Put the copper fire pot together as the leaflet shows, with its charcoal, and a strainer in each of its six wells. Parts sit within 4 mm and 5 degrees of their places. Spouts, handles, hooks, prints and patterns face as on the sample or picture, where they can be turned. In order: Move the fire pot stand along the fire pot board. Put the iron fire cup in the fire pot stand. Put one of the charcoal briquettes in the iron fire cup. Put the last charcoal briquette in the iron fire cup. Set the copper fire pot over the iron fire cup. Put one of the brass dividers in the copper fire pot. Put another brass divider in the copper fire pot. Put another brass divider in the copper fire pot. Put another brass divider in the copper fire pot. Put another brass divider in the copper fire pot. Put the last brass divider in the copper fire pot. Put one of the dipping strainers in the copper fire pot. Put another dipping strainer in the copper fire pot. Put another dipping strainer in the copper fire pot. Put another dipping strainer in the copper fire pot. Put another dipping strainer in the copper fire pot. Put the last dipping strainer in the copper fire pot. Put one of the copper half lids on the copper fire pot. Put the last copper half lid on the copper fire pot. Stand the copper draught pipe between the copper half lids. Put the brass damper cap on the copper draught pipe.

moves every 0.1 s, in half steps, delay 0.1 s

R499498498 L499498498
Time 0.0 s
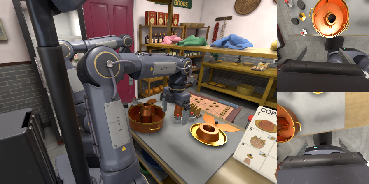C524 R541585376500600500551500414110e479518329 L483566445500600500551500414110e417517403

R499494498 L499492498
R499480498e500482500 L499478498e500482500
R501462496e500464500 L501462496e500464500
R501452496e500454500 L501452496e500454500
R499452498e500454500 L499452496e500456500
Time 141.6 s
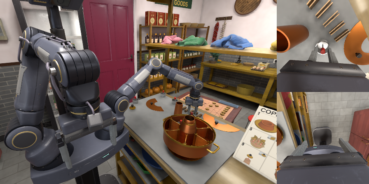C524 R471573316500600500421500439110e417506371 L599635460500600500598500482034e526547466

hold
L498498499
hold
hold
hold
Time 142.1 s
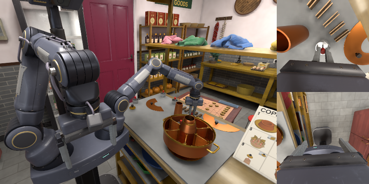C524 R471573316500600500421500439110e417506371 L599635460500600500598500482015e526547466

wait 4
L498500499
hold
hold
L498482499
L497460497e492486500
L490428491e481466495
L478410482e472448488
L460406462e462434479
L449414445e455428473
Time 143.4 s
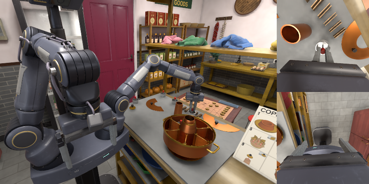C524 R471573316500600500421500439110e417506371 L597623458501600500598499482015e522540465

L443424433e456430465
L447426426e459436460
L454428417e464444457
L463430413
L472432405
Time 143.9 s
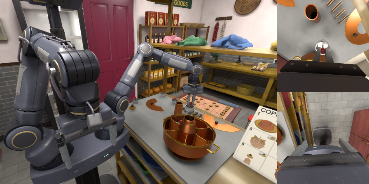C524 R471573316500600500421500439110e417506371 L585603441501600500598499482015e511523456

L481440402
L493448397
L503464397e533512486
L510494408e549528495
L513526429
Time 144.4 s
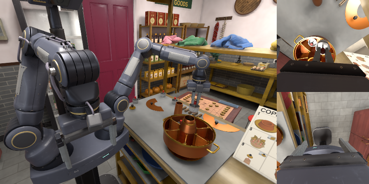C524 R471573316500600500421500439110e417506372 L582589415500600500598500482015e511518447

L507542458
L500540484
L496526501
L498514501
L498506499
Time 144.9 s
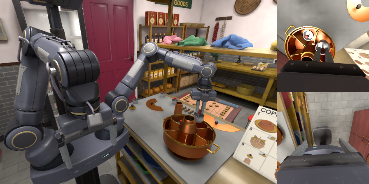C524 R471573316500600500421500439110e417506372 L584598405500600500598500482015e519523447

hold
hold
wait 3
L495496503
hold
hold
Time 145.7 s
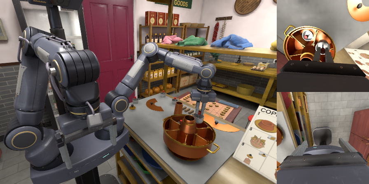C524 R471573316500600500421500439110e417506372 L584599405500600500598500482015e519523447

hold
L498508501
L498522501
L498538501
L498546501e518522511
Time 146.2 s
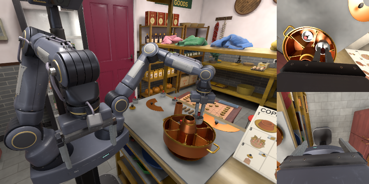C524 R471573316500600500421500439110e417506372 L584601406500600500598500482015e520524447

L498560501e523528514
L498566499e526528511
L496560499e523524506
L496546499
L498528501
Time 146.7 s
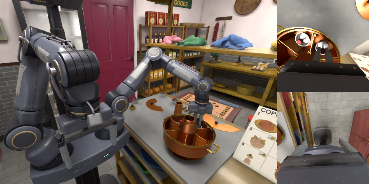C524 R471573316500600500421500439110e417506372 L584616406500600500598500482015e525530450

L498516501
hold
hold
L498500501500500500515
hold
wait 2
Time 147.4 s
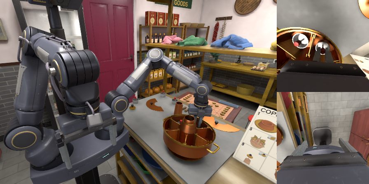C524 R471573316500600500421500439110e417506372 L584620406500600500598500482015e526531450

hold
hold
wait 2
L496478499
L497458503
L497432520
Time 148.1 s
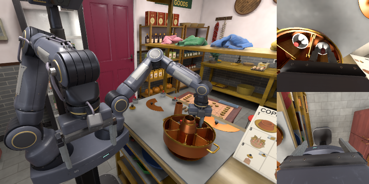C524 R471573316500600500421500439110e417506372 L584620406500600500598500482030e526531450

L498424545500500500504e461470508
L498438576e456474517
L498468601e459482522
L498490613e464488526
L498500615e472496528
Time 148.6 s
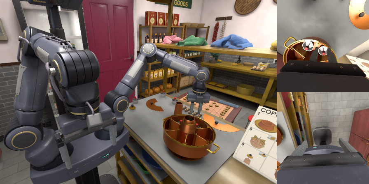C524 R471573316500600500421500439110e417506372 L584606420500600500598500481030e516524452

L498504615e478504529
L498504613e482508528
L498504615e486512529
L497506617e489518532
L498510615e493524535
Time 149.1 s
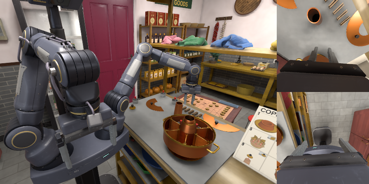C524 R471573316500600500421500439110e417506371 L584606449500600500598500481034e510524459

L498512615e498530539
L498516613e500536539
L498518613e504542538
L498520613e509546538
L498520613e510550538
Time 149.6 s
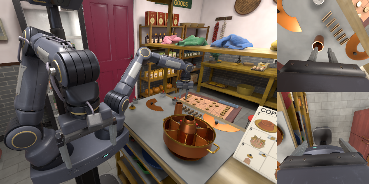C524 R471573316500600500421500439110e417506371 L584610479500600499598500481034e509532469

L498520615e515556537
L499518612e520562532
L498518613e528570526
L500520608e536578520
L499534595
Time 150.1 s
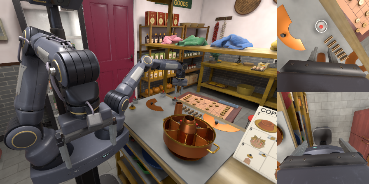C524 R471573316500600500421500439110e417506371 L585616508500600499598500481034e513547478

L499546572
L499550543
L498540514
L498526499
L499514498
